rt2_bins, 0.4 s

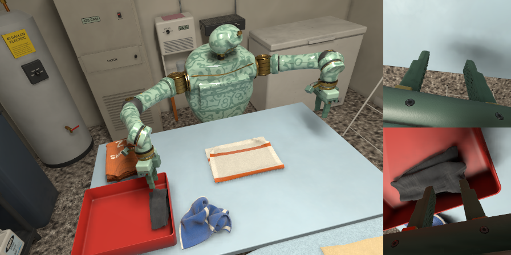R 654 -439 898, 14 0 -99, -94 30 -14, 35. L 539 324 952, 1 1 -100, -99 12 -1, 50. Base. Camera 1290 -337 1584, -80 9 -60, 21 97 -12

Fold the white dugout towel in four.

0 125 128 162 126 129 146 174 128 128 128 128 128 128 140 128 128 128
